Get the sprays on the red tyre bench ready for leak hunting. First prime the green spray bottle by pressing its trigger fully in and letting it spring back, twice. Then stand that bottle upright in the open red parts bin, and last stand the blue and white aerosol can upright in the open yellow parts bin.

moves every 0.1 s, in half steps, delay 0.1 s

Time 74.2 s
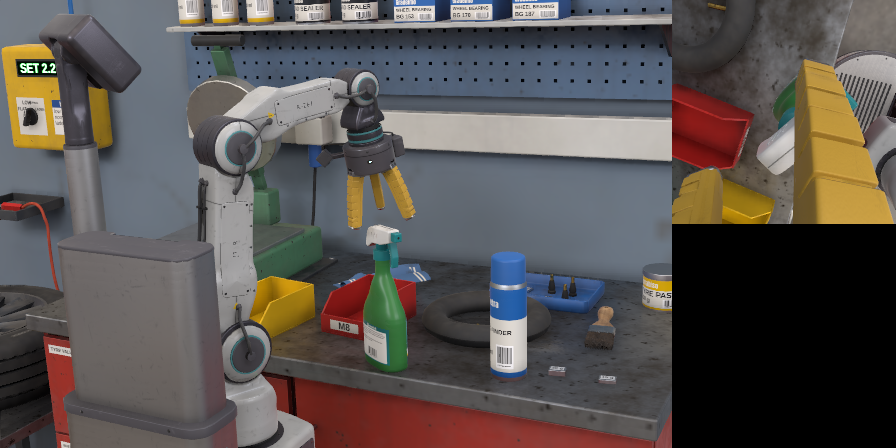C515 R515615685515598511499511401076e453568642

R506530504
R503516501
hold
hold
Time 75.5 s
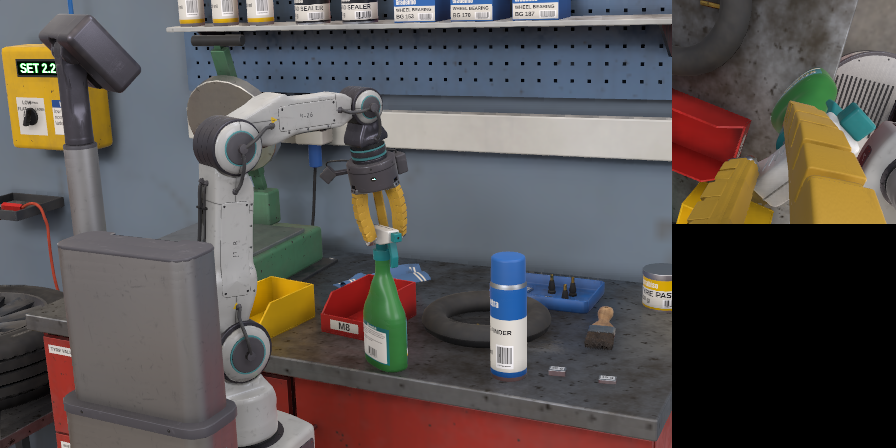C515 R516620686515598510500511401037e453569642

hold
hold
hold
hold
R504480499501500497500
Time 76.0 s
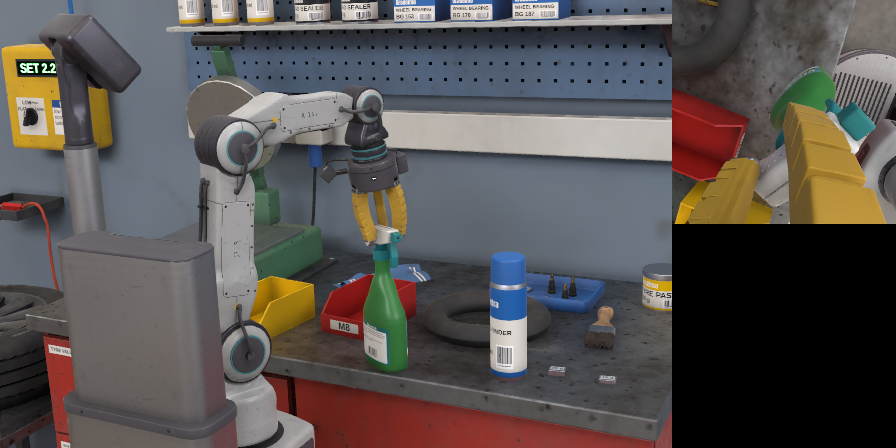C515 R516620686514598510500510401036e453569642

R501456497500500500500
R499426496499500503500
R491404499497498503500
R488400513497484503500
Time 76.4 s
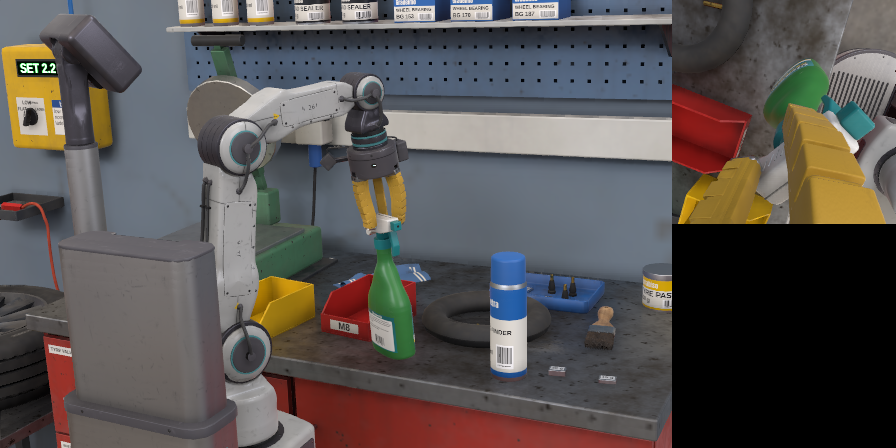C515 R515609685513599509500509400034e456569645

R485410529496470501500
R482440545497458499500
R481468554499450496500
R480488556498448494500
